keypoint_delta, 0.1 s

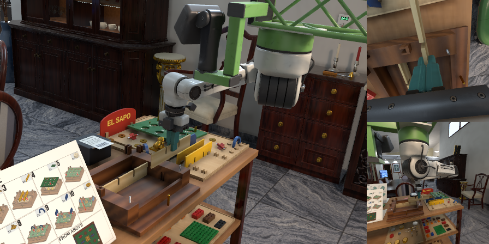R 5 571 1289, 0 100 0, 84 0 -54, 5. Base. Camera 720, 3 35 94, 100 -8 0

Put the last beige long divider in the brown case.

R469498458503501498495501503 B500500500
